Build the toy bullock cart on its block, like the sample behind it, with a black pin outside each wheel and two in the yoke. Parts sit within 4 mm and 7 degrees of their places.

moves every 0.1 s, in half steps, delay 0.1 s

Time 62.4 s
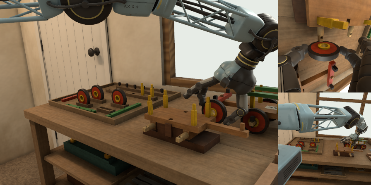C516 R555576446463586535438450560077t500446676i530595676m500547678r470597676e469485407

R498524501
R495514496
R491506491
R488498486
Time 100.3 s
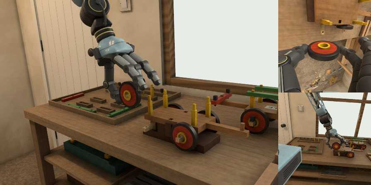C516 R487556436533589468564454438077t500446676i530595676m500547678r470595676e402400480

R517586472
R509576488497500495500
R503560494
R498546501
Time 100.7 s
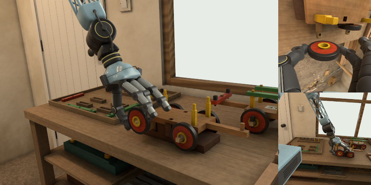C516 R492574428535587465562451439077t500446676i530595676m500547678r470595676e416416485

R498528501
hold
hold
hold
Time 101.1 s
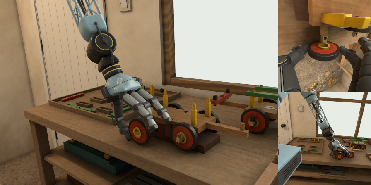C516 R492580428536587465562450440077t500446676i530595676m500547678r470595676e419422488

hold
R506500506
R510502513
R513502516
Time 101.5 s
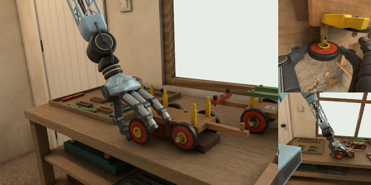C516 R492580428536587465562450440077t500446676i530595676m500547678r470595676e419422488

R513500516
R516500516
R518500520
R519500522
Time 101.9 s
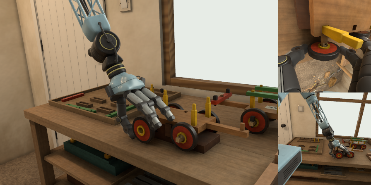C516 R495581432536587465562450439077t500446676i530595676m500547678r470595676e419423489

R518498520
R520498519
R516500516
R510500510
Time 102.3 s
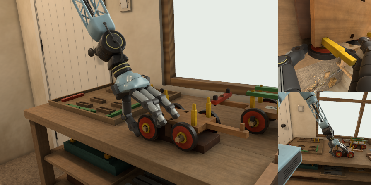C516 R499581436536587465562450440077t500446676i530595676m500547678r470595676e419424491

hold
R500498500
hold
hold
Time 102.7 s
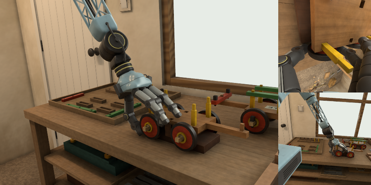C516 R501581437536587465562450440077t500446676i530595676m500547678r470595676e419425491

hold
Rt500510499m500485498
Rt500499500m500499500
Rm500501500
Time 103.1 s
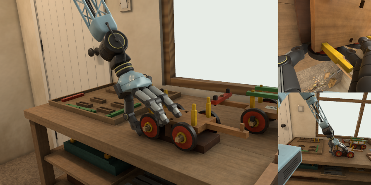C516 R501581437536587465562450440078t500446676i530595676m500547678r470595676e419425491

hold
Rt500500501m500501500
Rt500499500
Rt500497501m500503500
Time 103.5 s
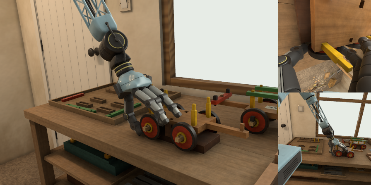C516 R500580437536587465562450440082t500444676i530595676m500549678r470595676e419425491

Rm500502500
hold
Rt500494500i500514493m500504500r500515492
Rt500492499i500520489m500507500r500519489
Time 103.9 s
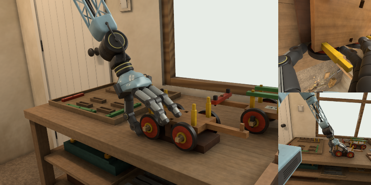C516 R500580437536587465562450440087t500441677i530595676m500551678r470595676e419425491

R496492505t500492499i500522486m500509500r500519489
R490474510i500515489r500516489
R482456517i500510492r500511491
R478444522t500499500i500506495
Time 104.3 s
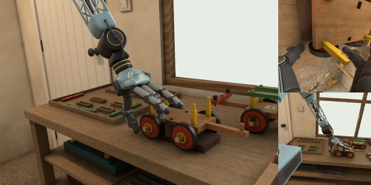C516 R499577438536587465562450439104t500433676i530619662m500560678r470619662e417423491

R472436527t500498500i500504496m500496500r500505495
R465428536t500501500m500492500e431440499
R456424545497492504500t500505500m500489500
R453428556493478513500t500509500m500489500
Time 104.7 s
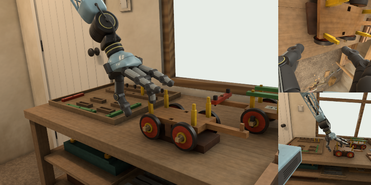C516 R492563445536587466562450440100t500432676i530624657m500555678r470620661e405412491

R459438566491464521500t500511500i500501500m500489500
R467452573488452527500t500511500m500489500
R480466575486444528500t500510500m500488500
R494476579487440530500t500509500m500488500
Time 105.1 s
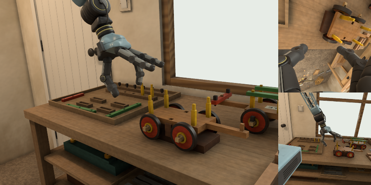C516 R484551459532589469583458464075t500443676i530626656m500542678r470620661e393399485

R503484580490440528500t500509500m500488500
R510490577492440527500t500510500m500488500
R514496575492440527500t500511500m500489500
R518498574492440527500t500511500m500495500
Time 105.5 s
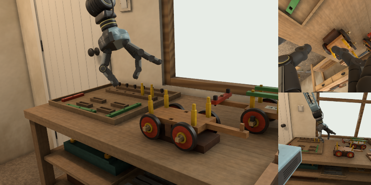C516 R485548475527593475596474507050t500454676i530625657m500527678r470620661e396393476

R521502571495440524500t500512500m500496500
R524504569497438523500t500512500
R526504568497438523500t500512500
R527506565498438522500t500502499m500498499
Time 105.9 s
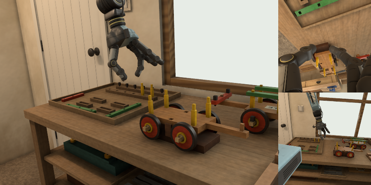C516 R489548490520596480586492550032t500467676i530625657m500522678r470620661e405395469

R529508564500438521500t500505498i500498501m500492497r500504497
R529508564502438520500t500503500i500499500m500499500r500505495
R530510563501436518500t500504500i500501499m500502501
R532512562503436517500t500504501
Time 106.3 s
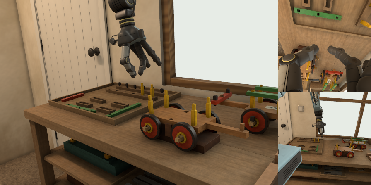C516 R495550504514598487556504583023t500472676i530623658m500518677r470622659e417401464

R533512564504436516500t500503499i500500501m500497499r500501499
R533514564503436514500t500507497i500493506m500487495r500496504
R535516563505436513500t500502500i500499500m500501500r500501500
R534518566507436512500t500500501i500503497
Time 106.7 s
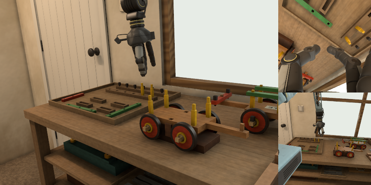C516 R501552517507599492511507599013t500477674i530620661m500513675r470623658e429410460

R537518566509436511500i500505496m500508503
R539522565508436510500i500505496
R540526567509436509500i500504496
R542530571511436508500i500502498
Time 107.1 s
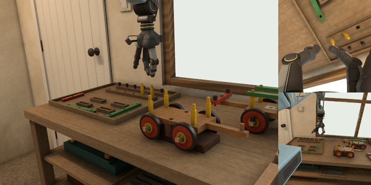C516 R509556531501600499465501594021t500476676i530623659m500521678r470625657e441424459

R543536570511440508500i500503498
R543544572510446506500i500504496
R537552566508462502500i500502498
R530558550504482500500
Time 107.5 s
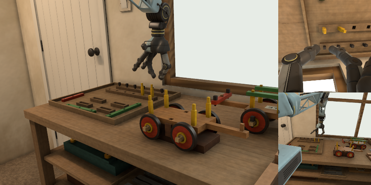C516 R518564546494600504430492571022t500476676i530625657m500521678r470625657e451446463

R518554529
R508544514501500497500
R503528505
hold
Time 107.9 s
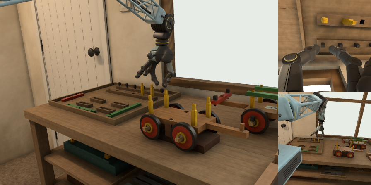C516 R521574552494600505427492568022t500476676i530625657m500521678r470625657e452462470

R500502500
hold
hold
R502512499
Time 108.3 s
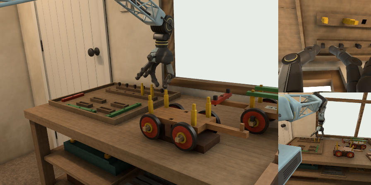C516 R521575552494600505427492568022t500476676i530625657m500521678r470625657e452462470

R502526499
R502532499
R500524500
R500514500
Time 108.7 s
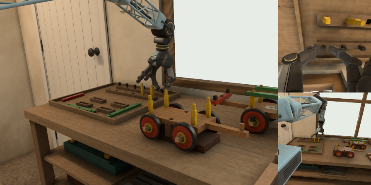C516 R522580552494600505427492568022t500476676i530625657m500521678r470625657e453465470

R500504500
hold
Rt500502500m500498500
Rt500505500m500495500
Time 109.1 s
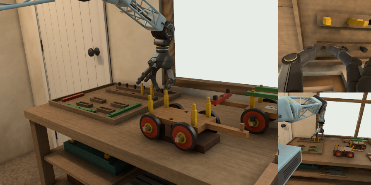C516 R522581552494600505427492568022t500476676i530625657m500521678r470625657e453467471

Rm500495500
Rt500505500m500495500
Rt500505500m500495500
Rt500505500m500495500
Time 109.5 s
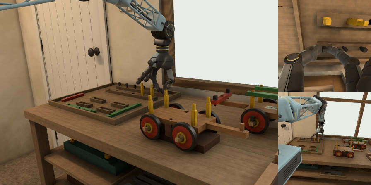C516 R522581552494600505427492568011t500481676i530625657m500516678r470625657e453466471

Rt500501500m500498499
Rt500506497i500497503m500488495r500498502
Rt500513494i500493506m500478489r500494505
Rt500518491i500493506m500472485r500492507
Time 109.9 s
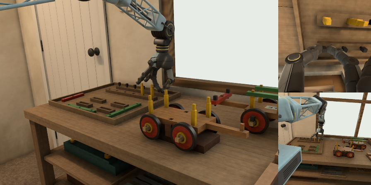C516 R522581552494600505427492568007t500483676i530624658m500514678r470624658e453466471

Ri500492506m500473486r500492506
Rt500518492i500492506m500473486r500492506
Ri500492506r500492506
Ri500492505r500492505
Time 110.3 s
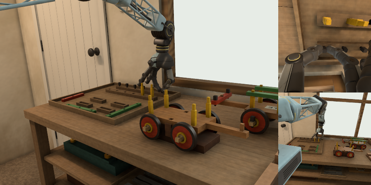C516 R522581552494600505427492568006t500484675i530614666m500513677r470614666e453466471

Ri500492505r500492505
R500496500i500492505r500493504
R500482500i500492504r500492504
R500466500
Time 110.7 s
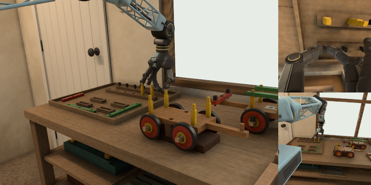C516 R522581552494600505427492568006t500484675i530604672m500513677r470605672e453466471

R500452500i500496502m500472486r500494503
R500446496500502500500i500495502r500494503
R506446478498516501500
R511452455498532501500
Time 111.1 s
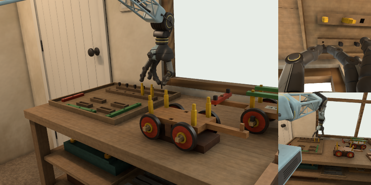C516 R522571551495600505428492569006t500484675i530597675m500513678r470597675e452460469

R518462433496548500500e503446457
R522470419494560501500
R521478418495566503500
R522482419496566500500
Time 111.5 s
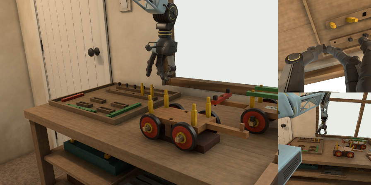C516 R525563537496600504458495591006t500484675i530595676m500513678r470595676e452449462

R520486420496566500500
R521488422496564500500
R520490425496564500500
R519490428496566500500
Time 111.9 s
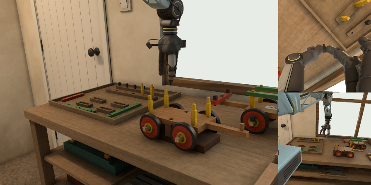C516 R530561521498600503504497600006t500484675i530595676m500513678r470595676e451440455

R517492429496566500500
R517494429496564497500
R517494429496564497500
R518494430496566497500
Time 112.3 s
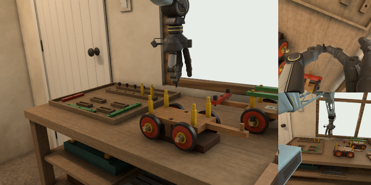C516 R534559506500600501550499587006t500484675i530595676m500513678r470595676e450433451

R518496430497566499500
R518496430496564497500
R517496429498564497500
R518498430498564497500
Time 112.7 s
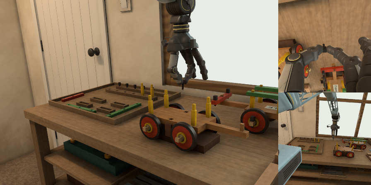C516 R538558491501600499584499554006t500484675i530595676m500513678r470595676e448429449

R519500428498566497500
R519500428498566497500
R518500426500564496500
R520502425500564496500
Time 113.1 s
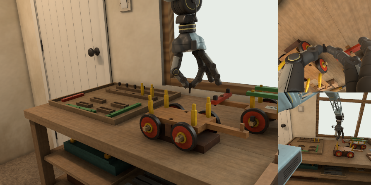C516 R541558476503600497600497509006t500484675i530595676m500513678r470595676e447427448

R520504420500564496500
R520506420499566494500
R522510417501564493500
R522514417502562495500
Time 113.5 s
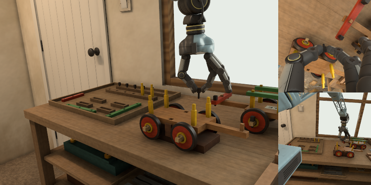C516 R546559459505600496592493462006t500484675i530595676m500513678r470595676e447426446

R520522420500554496500e514514481
R517526436500544496500e516518484
R510530460501526497500
R504530482
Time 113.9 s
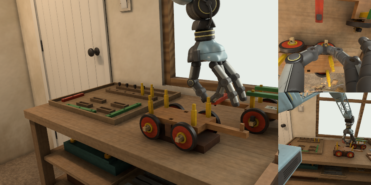C516 R550564444506600494572492431006t500484675i530595676m500513678r470595676e450429442

R500520496
hold
hold
R500500500
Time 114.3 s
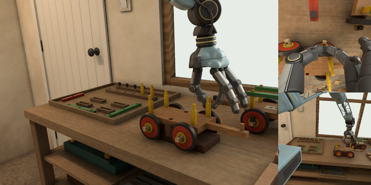C516 R550567443506600494571492430006t500484675i530595676m500513678r470595676e452432442

R499504498
R499506494
R498508492500502500500
R498508492
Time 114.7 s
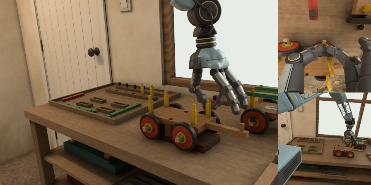C516 R550568442506600494571491430006t500484675i530595676m500513678r470595676e452432442

R497508495500502500500
R497508495500502500500
R498510497
R499512498
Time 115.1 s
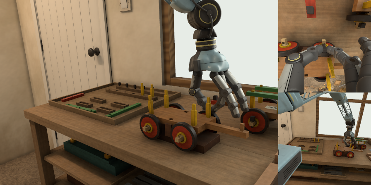C516 R550570441506600494570491429006t500484675i530595676m500513678r470595676e452433441

R500510500
R500510500
R500510500
R500512500
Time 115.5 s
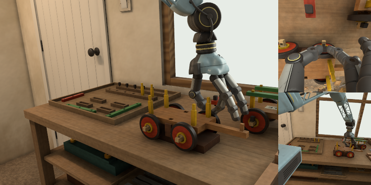C516 R549572441506600494570492429006t500484675i530595676m500513678r470595676e453434441

R500510500
R500510500
R500510500
R500510500
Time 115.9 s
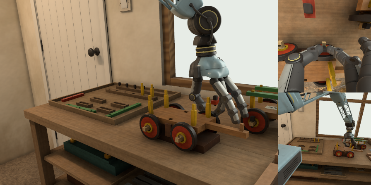C516 R550575441506600494570491429006t500484675i530595676m500513678r470595676e454435441

R500506500
hold
hold
hold
